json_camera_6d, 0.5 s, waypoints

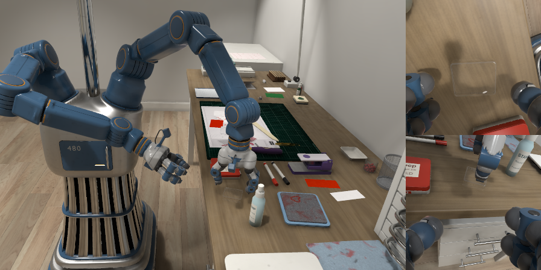R -69 104 976, 86 52 1, -14 25 -96, 55, tips 0 -40 116, 15 38 117, -16 39 117. L 92 135 942, -5 90 44, -97 -15 19, 69, tips 0 47 116, 15 -45 117, -15 -45 117. Camera 1345, 5 -89 -44
{"right": {"position": [-0.069, 0.104, 0.976], "rotation": [0.499, -0.819, -0.283, -0.135, 0.249, -0.959], "gripper": 0.055, "thumb": [0.000, -0.040, 0.116], "index": [0.015, 0.038, 0.117], "middle": [-0.016, 0.039, 0.117]}, "left": {"position": [0.092, 0.135, 0.942], "rotation": [-0.234, 0.419, -0.877, -0.971, -0.149, 0.187], "gripper": 0.069, "thumb": [0.000, 0.047, 0.116], "index": [0.015, -0.045, 0.117], "middle": [-0.015, -0.045, 0.117]}}

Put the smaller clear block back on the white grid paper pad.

{"right": {"position": [-0.068, 0.104, 0.975], "rotation": [0.500, -0.819, -0.283, -0.135, 0.249, -0.959], "gripper": 0.056, "thumb": [0.000, -0.041, 0.116], "index": [0.015, 0.039, 0.117], "middle": [-0.016, 0.039, 0.117]}, "left": {"position": [0.089, 0.169, 0.962], "rotation": [-0.218, 0.423, -0.880, -0.974, -0.144, 0.172], "gripper": 0.069, "thumb": [0.000, 0.047, 0.116], "index": [0.015, -0.046, 0.117], "middle": [-0.015, -0.044, 0.117]}}
